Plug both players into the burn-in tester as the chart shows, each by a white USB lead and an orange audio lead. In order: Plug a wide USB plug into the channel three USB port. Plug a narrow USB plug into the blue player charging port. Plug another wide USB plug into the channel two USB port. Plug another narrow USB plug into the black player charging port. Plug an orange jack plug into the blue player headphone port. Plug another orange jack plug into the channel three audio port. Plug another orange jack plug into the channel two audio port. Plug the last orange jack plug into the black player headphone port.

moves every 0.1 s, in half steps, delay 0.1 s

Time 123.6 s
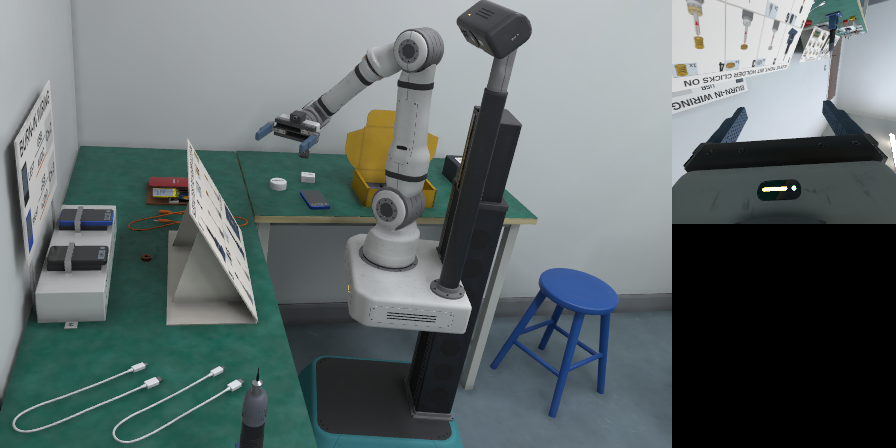C525 R482629628463508407593502463110e559565640

hold
R500498500
R500490500e500490500
R500480500e500480500
R500470500e498468502
R500462500e500460500
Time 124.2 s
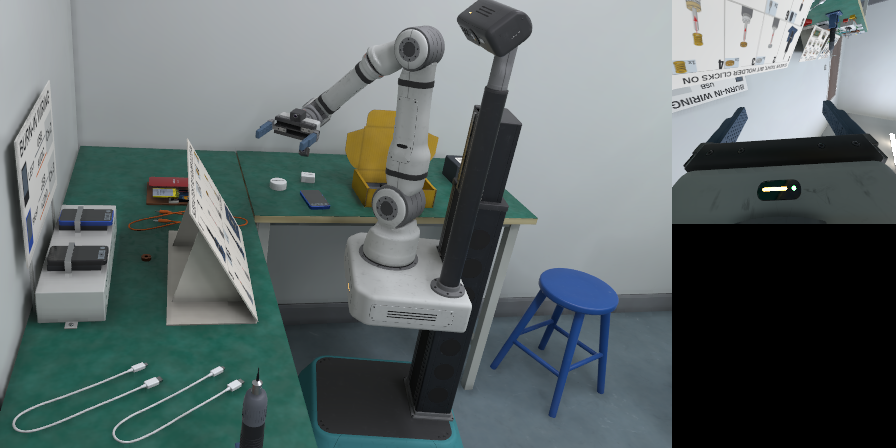C525 R482626628463508407593502463110e559561639

R500452500e502456498
R500444500e507454495
R500444500e507454495
R500450500e502454498
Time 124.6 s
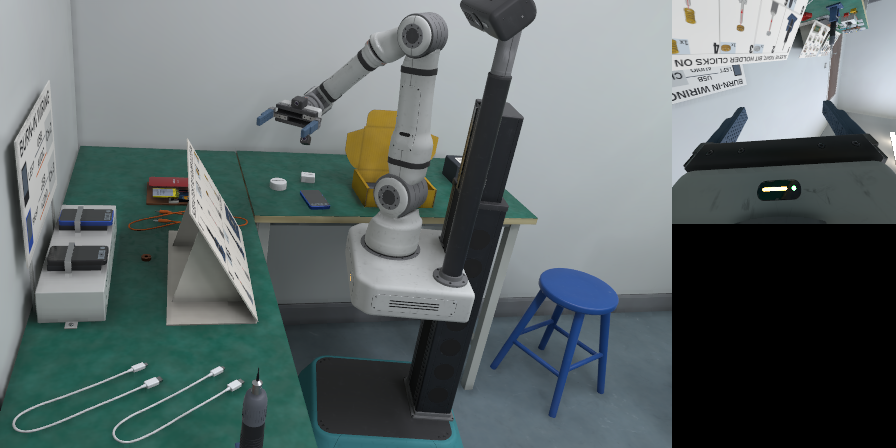C525 R482616628463508407593502463110e560552639

R500456500e498454502
R500456500e498454502
R500454500e500454500
R500454500e500456500
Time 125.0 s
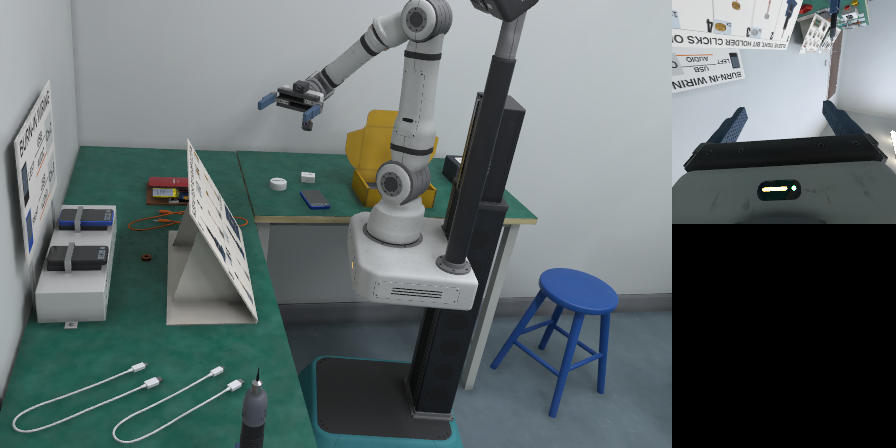C525 R482607628463508407593502463110e560543639

R500456500e500456500
R500454500e500456500
R500456500e500456502
R500458500e498456502
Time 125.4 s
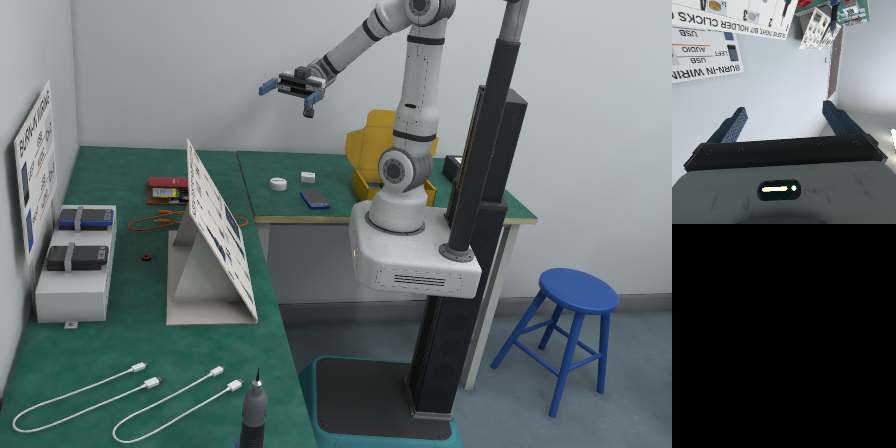C525 R482597628463508407593502463110e560534639

R500458500e498456502
R500454500e500456500
R500456500e500456500
R500456500e500456500
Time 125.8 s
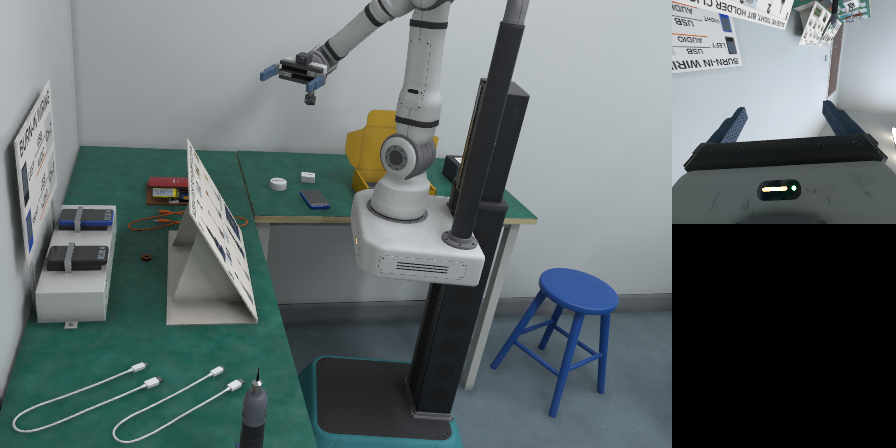C525 R482589628463508407593502463110e560525639

R500458500e498456502
R500454500e500454500
R500454500e500454500
R500454500e500454500
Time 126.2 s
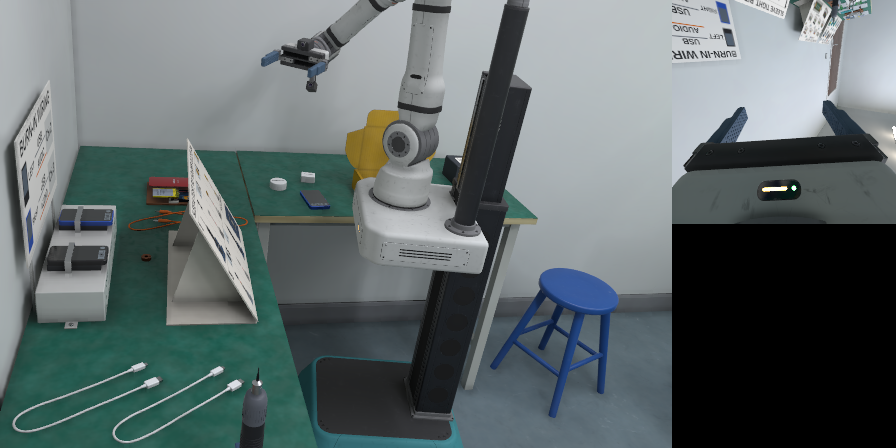C525 R482580628463508407593502463110e560516639

R500456500e500454500
R500456500e500456500
R500458500e498456502
R500466500e493456505
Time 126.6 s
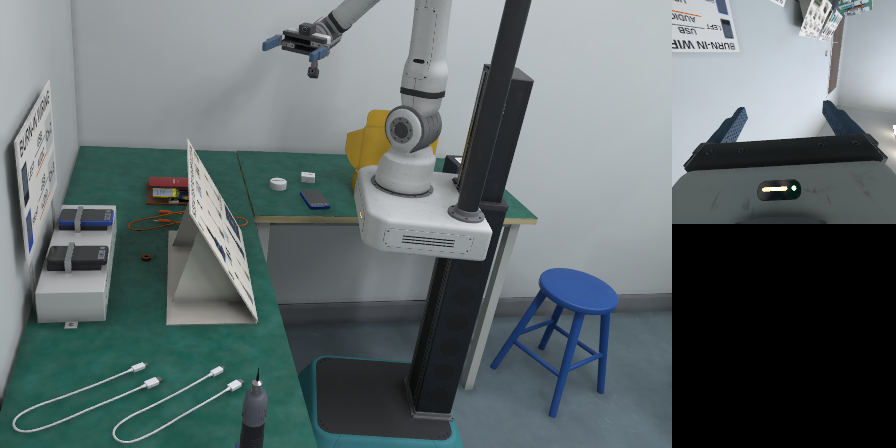C525 R482571628463508407593502463110e560507639

R500476500e491466506
Re495482503
R500496500
hold
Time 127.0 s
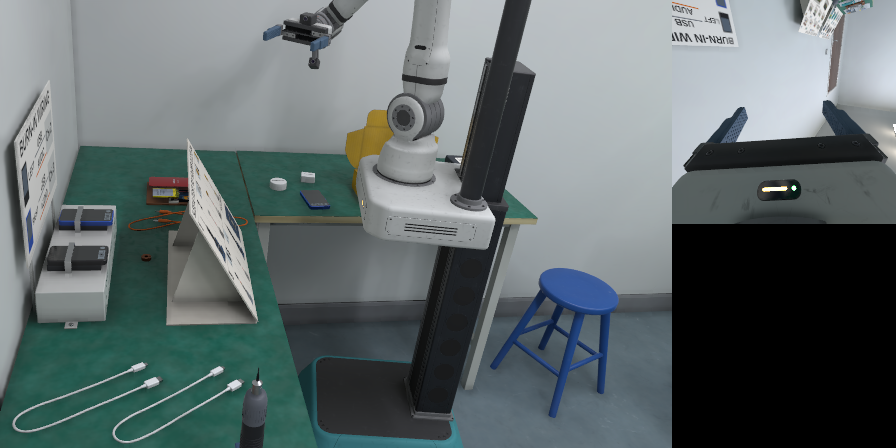C525 R482567628463508407593502463110e559502640

hold
hold
B500500501
B503500507
B507500518
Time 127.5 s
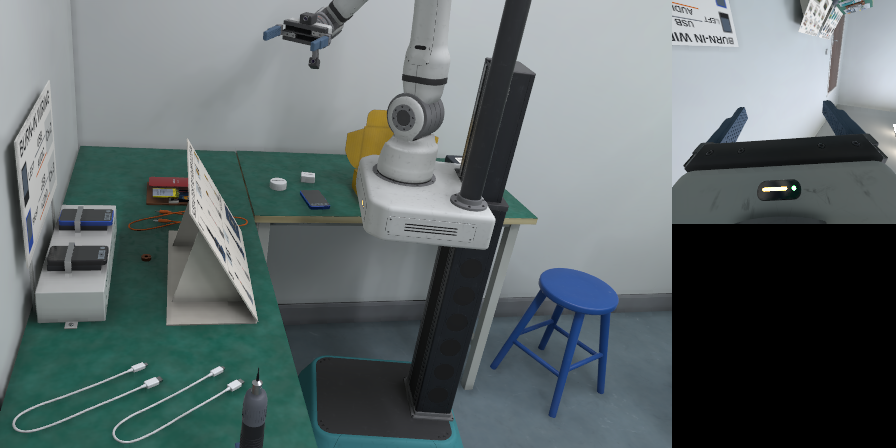C525 R482567628463508407593502463110e558503640

B513500534
R496500497 B518501550
B522501566
B526501581
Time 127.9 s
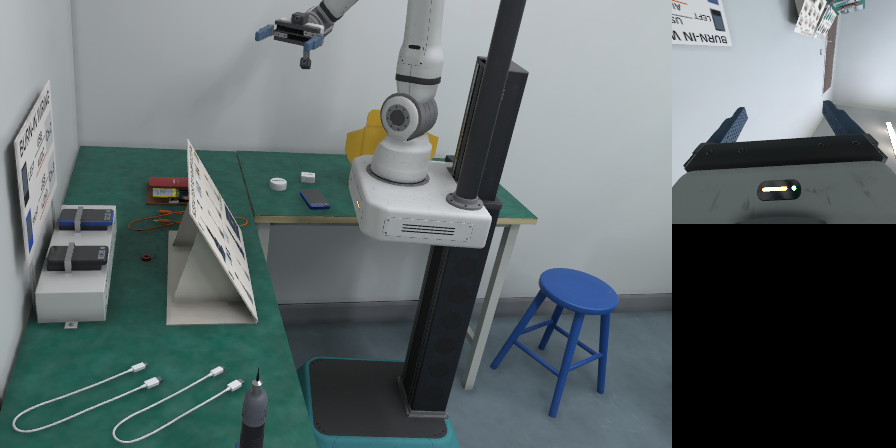C525 R476567619471508405596502471110e552503637

R501500498 B529502593
B533503603
B534503611
R500500500500498500500 B534504616
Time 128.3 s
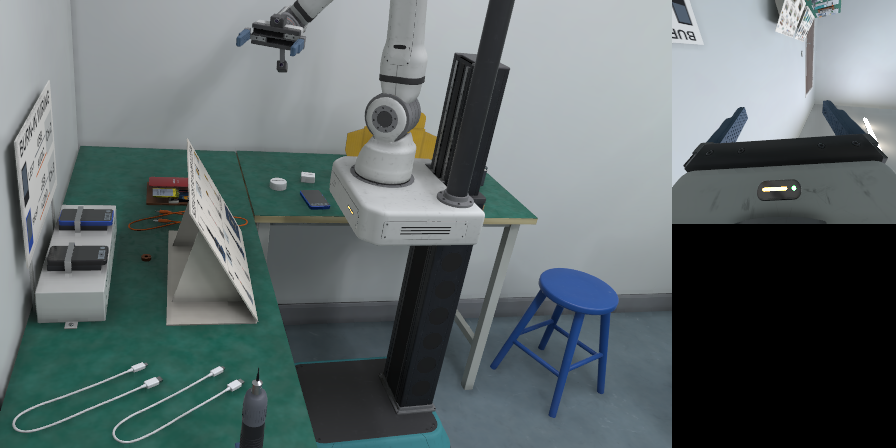C525 R469567598489508401599502489110e540503630

B534505619
B534507615
R498500492 B531505610
B527506603
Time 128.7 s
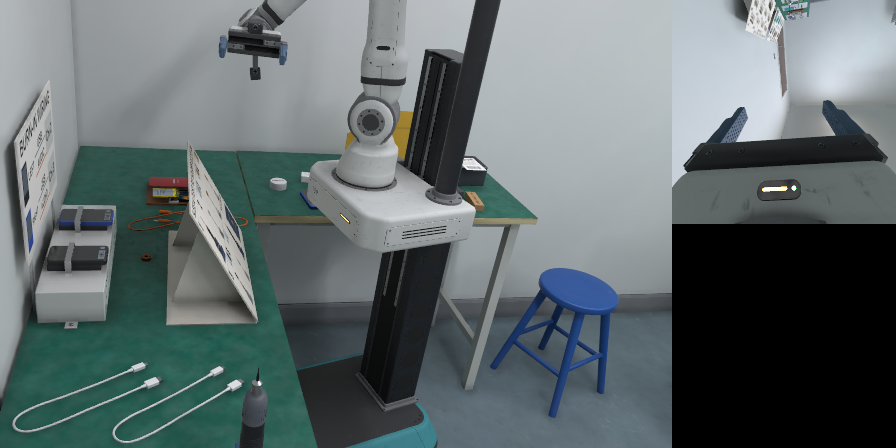C525 R468567571516508402599502516110e529503621

B527511582
B523510561
R499502496 B515506542
R498496520 B511509527
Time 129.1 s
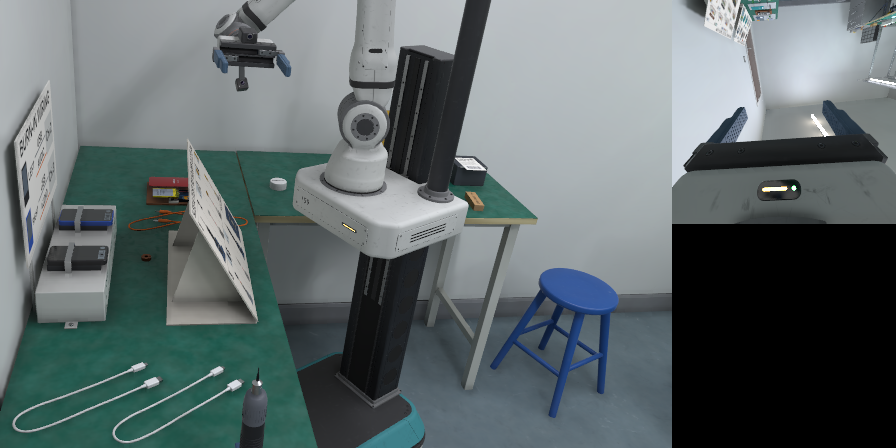C525 R473567552535508407594502535110e522503612

R500500503500502500500 B507511511
R501502492
R499498506
hold
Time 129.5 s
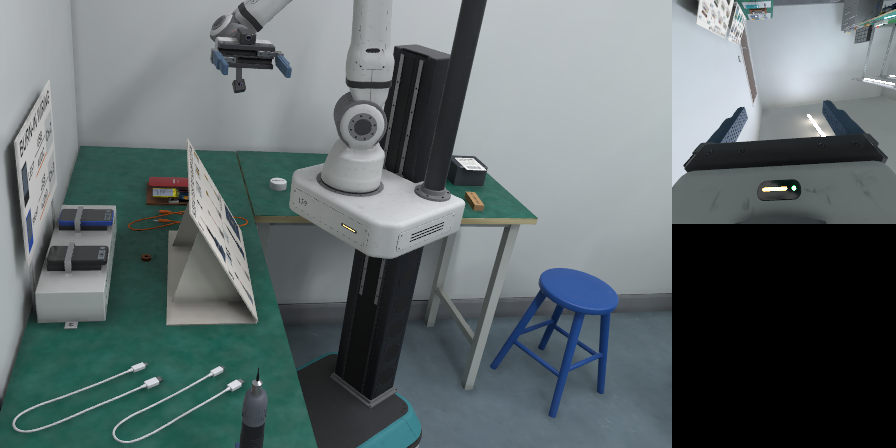C525 R473567551535507407594502535110e522503611

hold
hold
hold
hold
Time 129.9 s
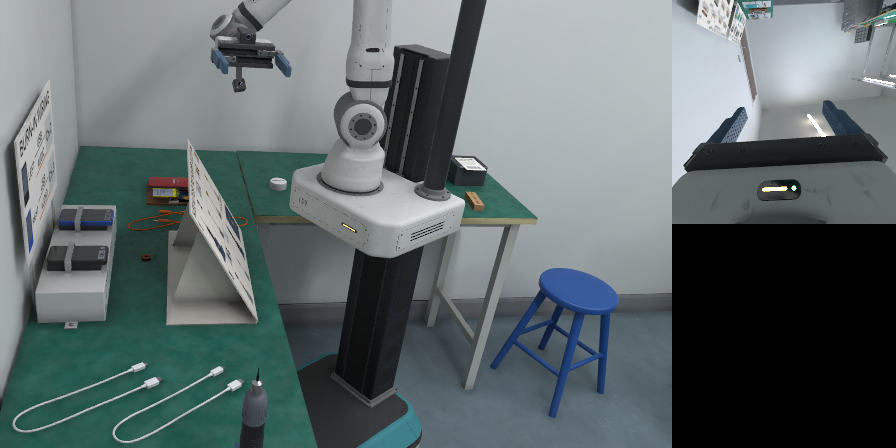C525 R472567551535508407594502535110e522503611

hold
hold
hold
B500500500 E498501
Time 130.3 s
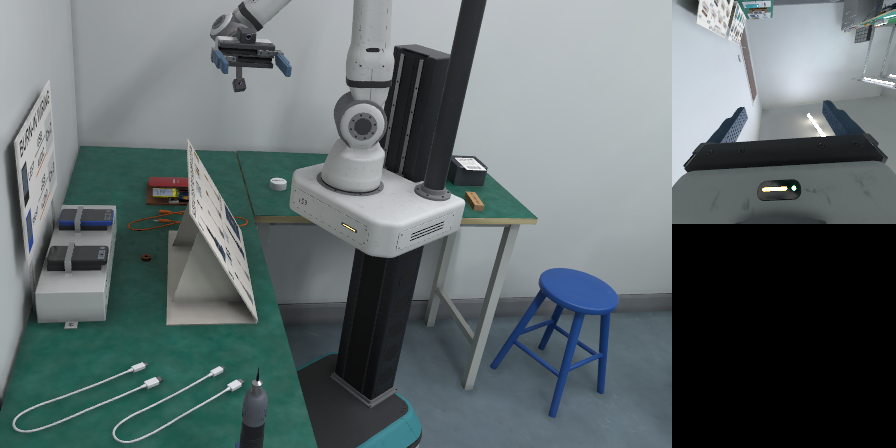C525 R472567550535508407594502535110e522503611

E481509
E452522
E423535
E409541
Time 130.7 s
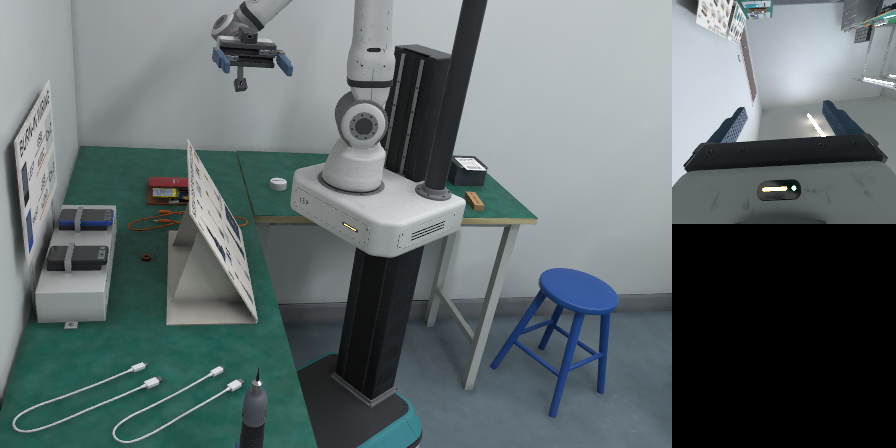C525 R473567551535508407594502535110e522503611

E419537
E446524
hold
hold
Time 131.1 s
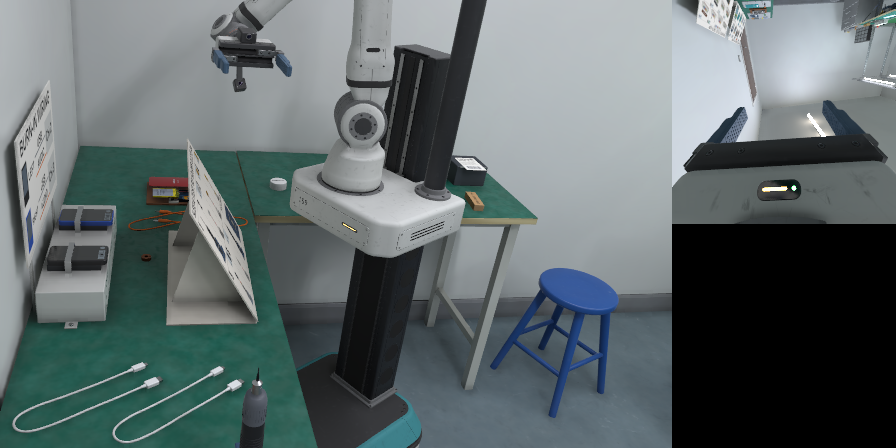C525 R473567550535508407594502535110e522503611

hold
hold
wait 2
R497518489505492503497
R494538477511482506490
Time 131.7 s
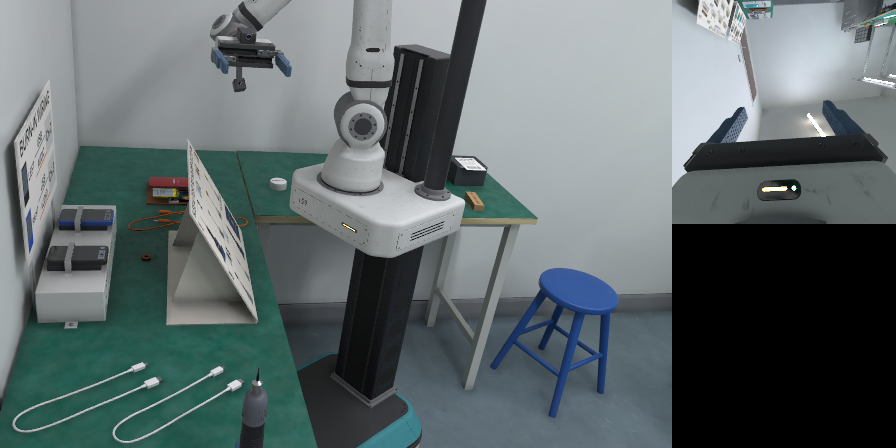C525 R473567550535508407593502536110e520503611

R487566459517468507500
R486584450521458511488
R485598442526452516500
R483602442524450519493
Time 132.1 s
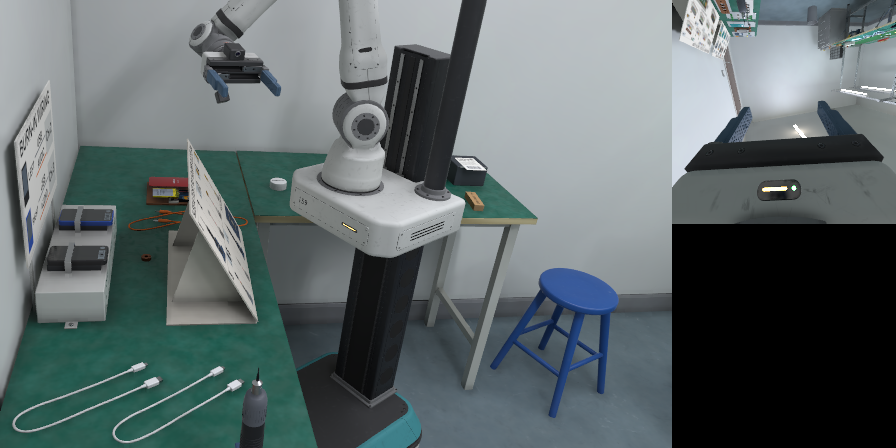C525 R470581542555521419582502557094e501506604

R481602442523450521500
R478602443522452523493
R478602443520452526500
R479602446517452527493
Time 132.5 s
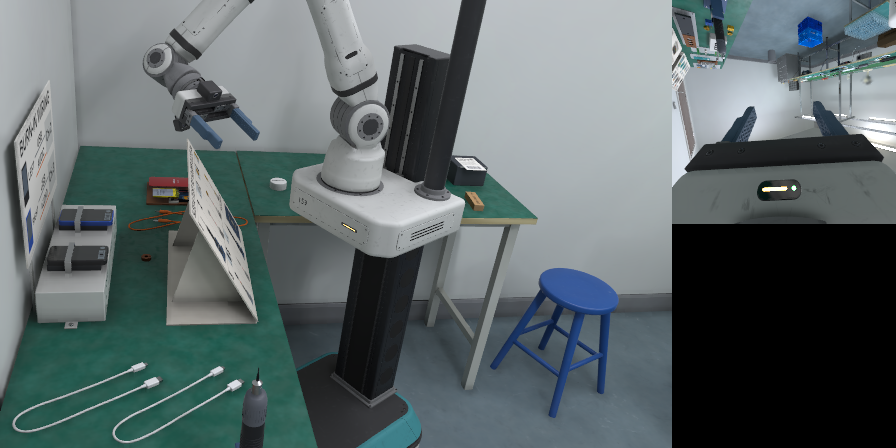C525 R466601530574542447558501582080e483516589

R477600445513450527500
R472600445512450529493
R472600445509450530500
R471600444507452531493
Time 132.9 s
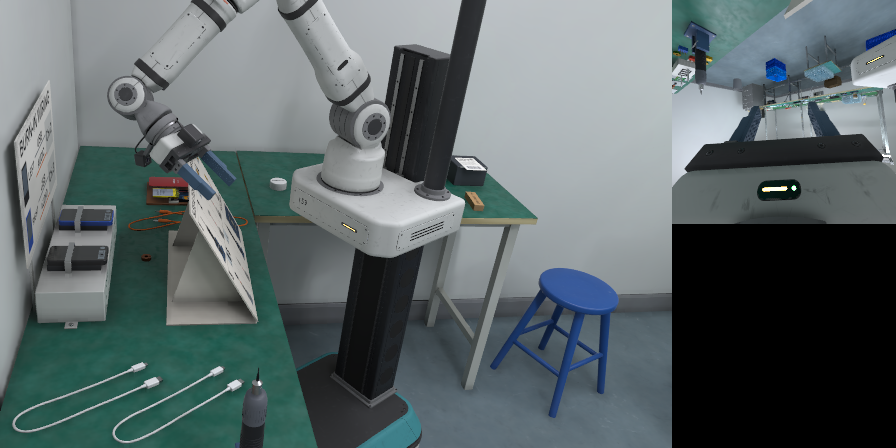C525 R461621519577561479526501597066e473529571

R471600444504452531500
R469600443501450532493
R467600442498450530500
R465600441495450531493
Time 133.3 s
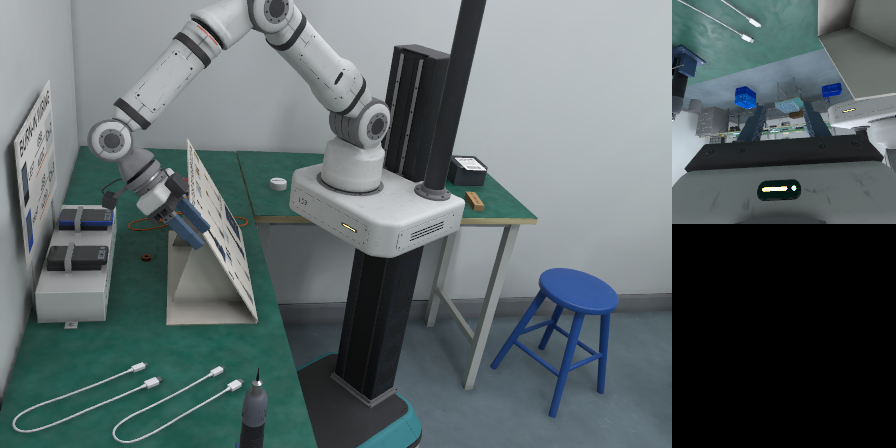C525 R454641507565576506491500600052e470545554

R464600440490450531500
R465598438489450530493
R466598437487452529500
R466596437485452528495
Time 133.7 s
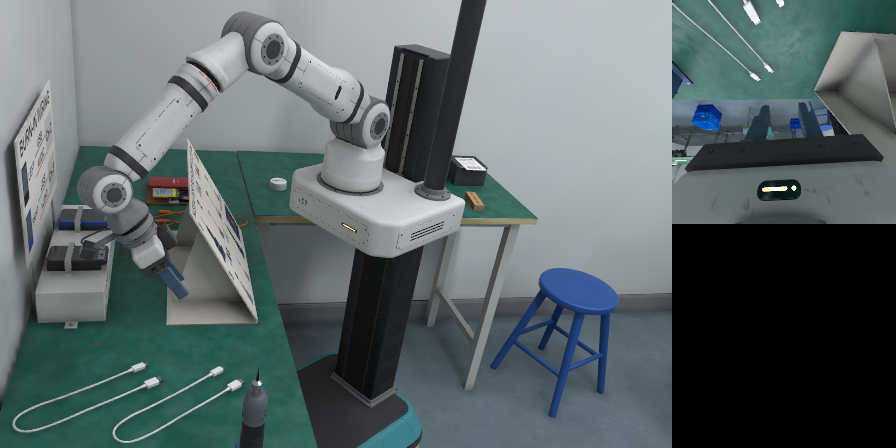C525 R447661495543588520457500590038e471560541

R469596443485456524500
R474590455486464518500
R484578471490478511500
R490558488495490506500
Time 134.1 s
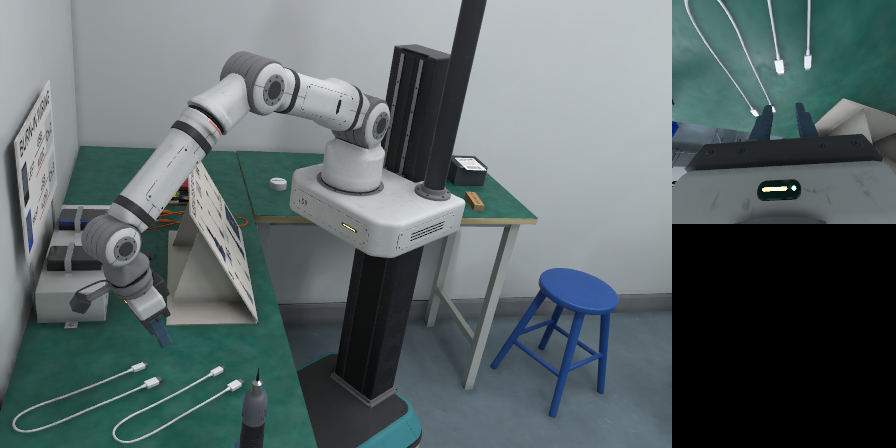C525 R441680484524595521434500575033e472574533

R498532499
R500510500
hold
hold
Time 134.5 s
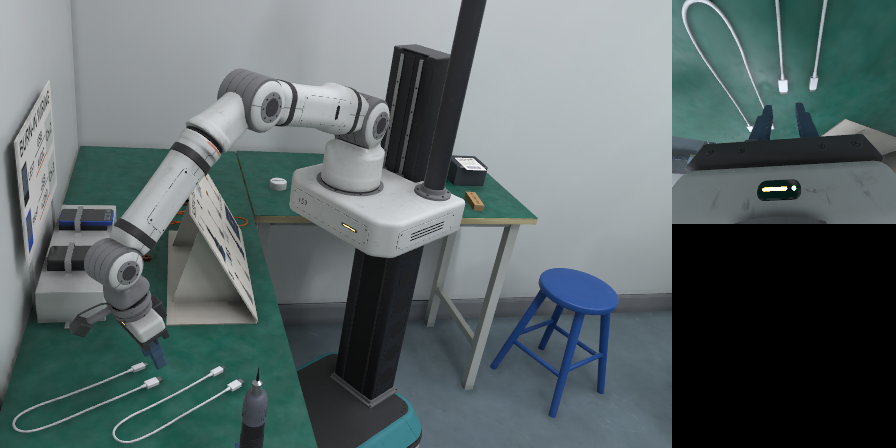C525 R441686483522595520432500573033e472577532

hold
R498512499
R495526497500502500500
R493546496500504500500
R491554495
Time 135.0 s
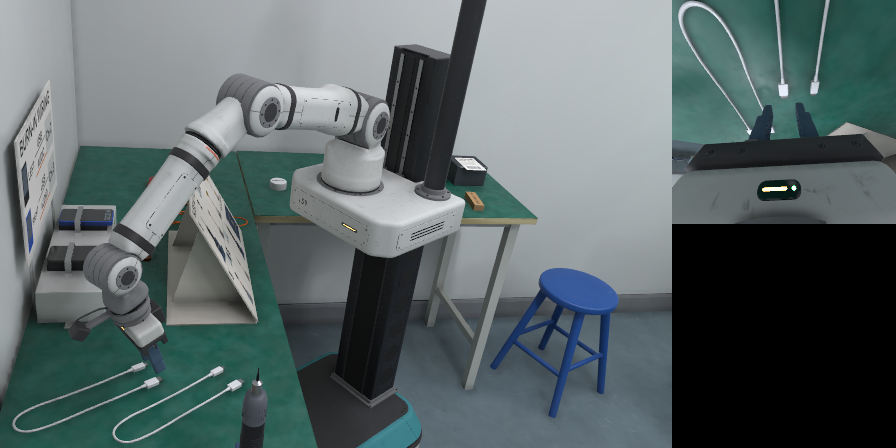C525 R440690482522595520433500574033e471581532

R495550497
R496538498
R500524500
R500516500
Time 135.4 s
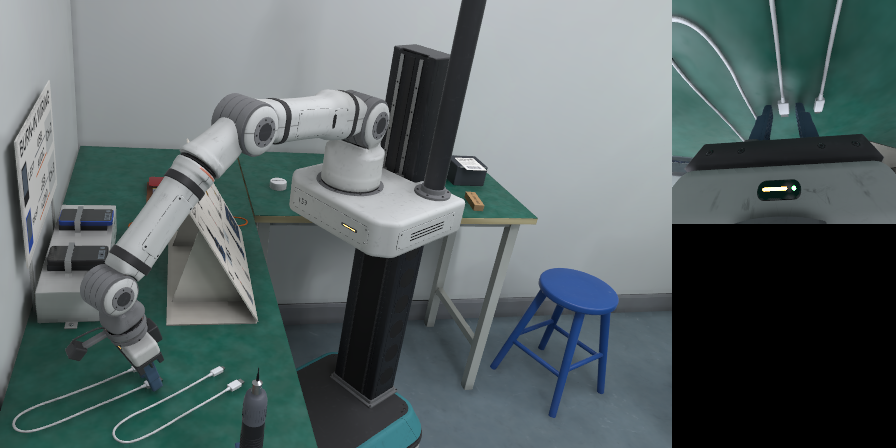C525 R439699481522595520433500574033e470589531

hold
hold
R500504500500500500468
hold
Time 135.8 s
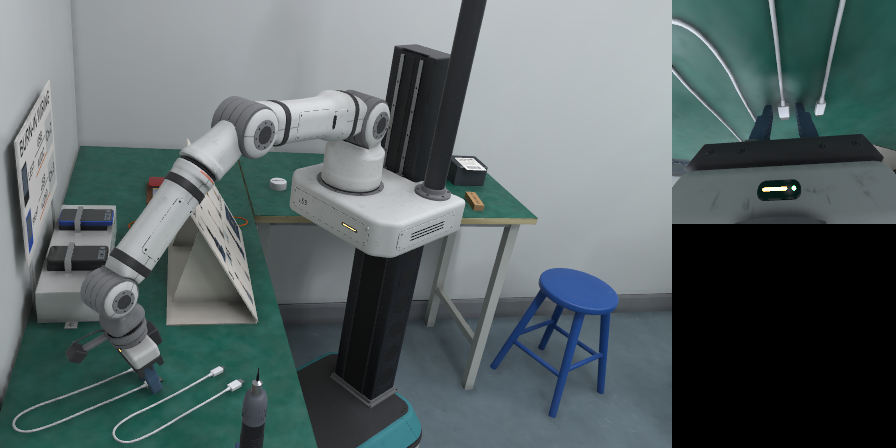C525 R439699481522596520433500574033e470589531

hold
hold
R502504501
hold
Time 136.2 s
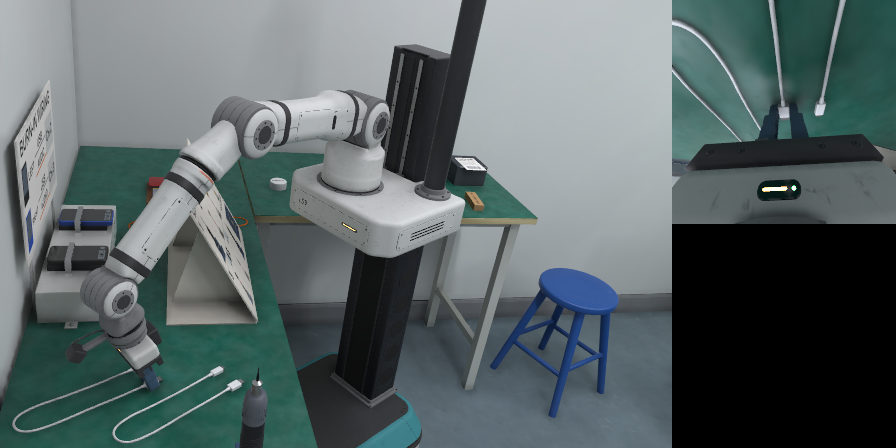C525 R439699481522596520433500575015e470589531

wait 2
R501484507
R497462514
R491432525500496500500
R487418538498490499500
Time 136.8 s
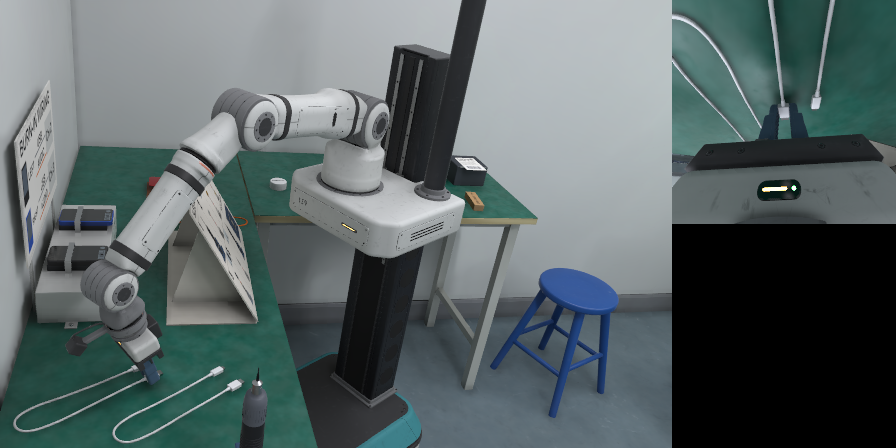C525 R438693484522596520433500574015e470582532

R481430558493474496500
R475456577488456496500
R470482591488444496500
R469492592488440498500
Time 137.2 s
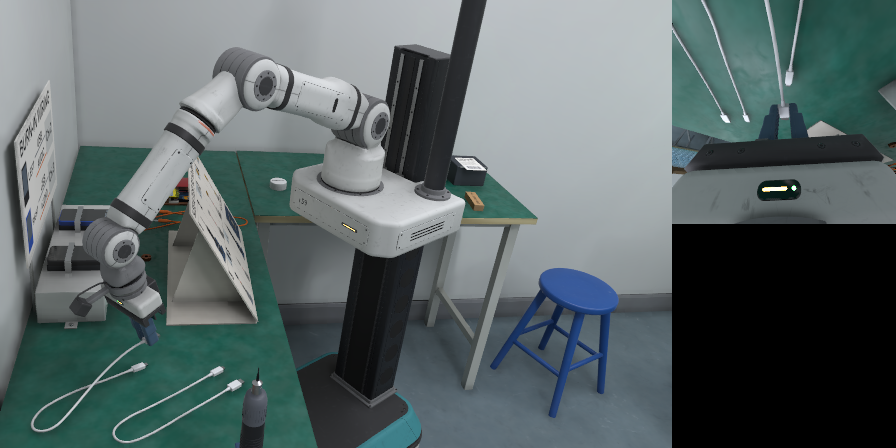C525 R433683498518597519416505554015e467566540

R470498591488438498500
R469500590489438499500
R468500591491438500500
R467500593491436500500
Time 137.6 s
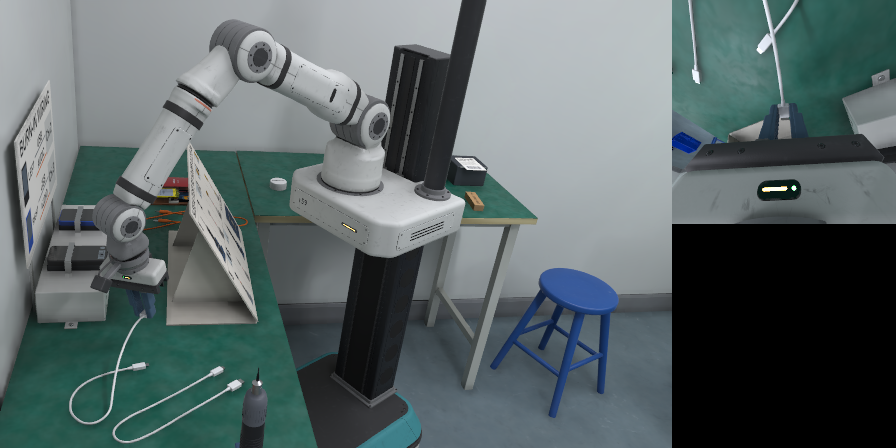C525 R427683516511598518401509513015e464557549

R469498594491436500500
R468498596493434501500
R465498597494434503500
R464500599495432504500
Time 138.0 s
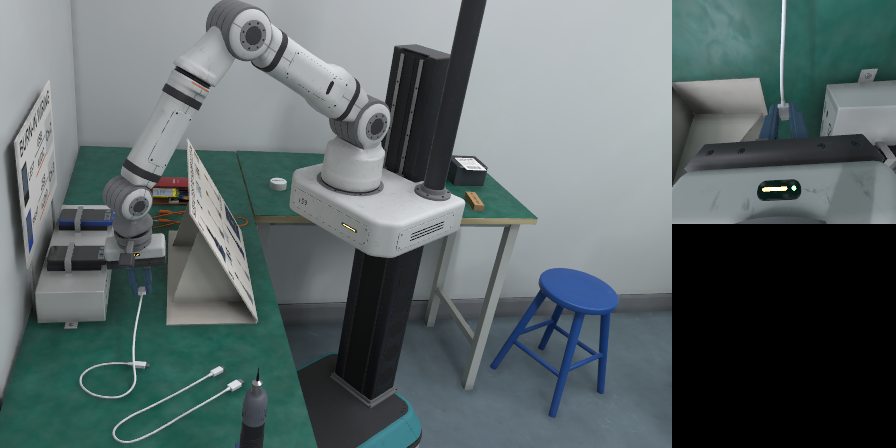C525 R420683535502599516406507468015e460550559

R465500601497430505500
R465498601499430506500
R464498603501430507500
R463498605503430508500
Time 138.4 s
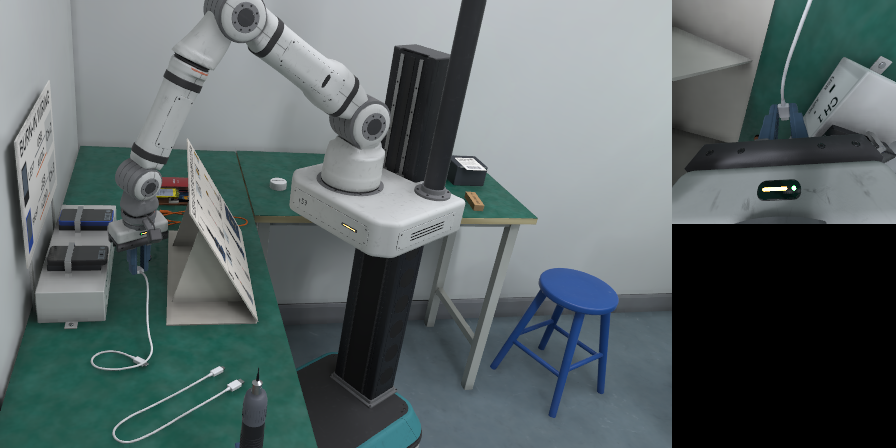C525 R413683556491599513431503427015e457545571

R463500605504432509500
R463498600503434511500
R465498592502440510500
R469498585500444509500
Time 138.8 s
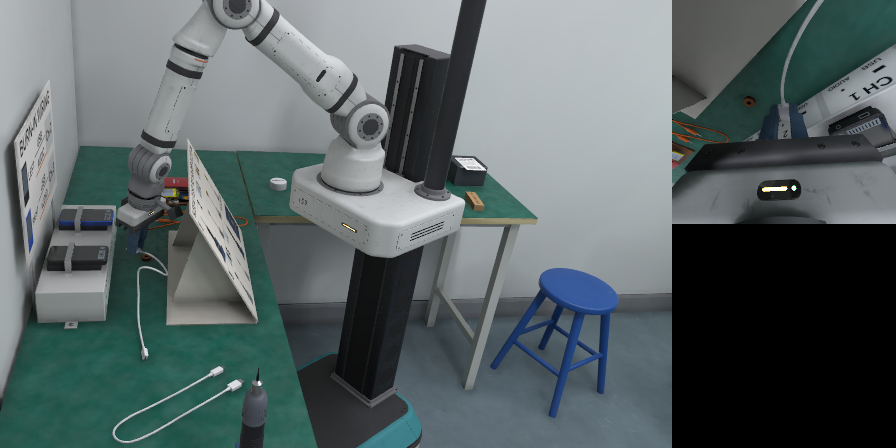C525 R405683576479597508470502404015e453542584

R471498577501450507500
R473498572499454506500
R475498568499460506500
R477500565497462505500
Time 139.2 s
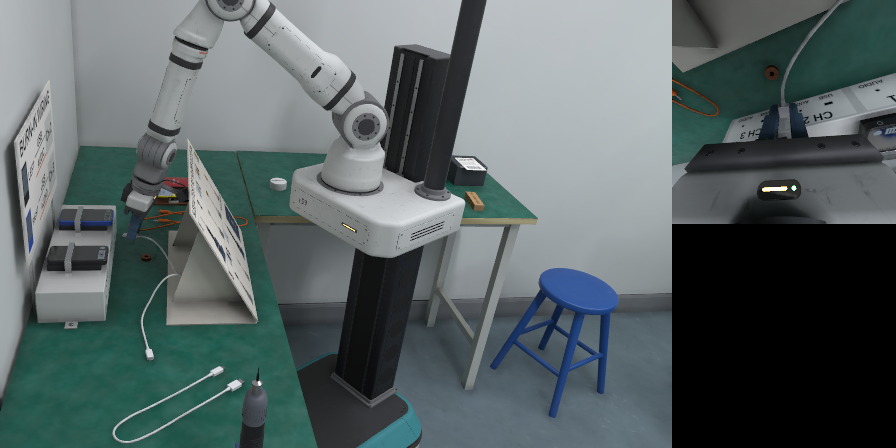C525 R400683591473596500503501400015e450541597

R478504559497464505500
R480508551496468503500
R488510532499480502500
R493512512
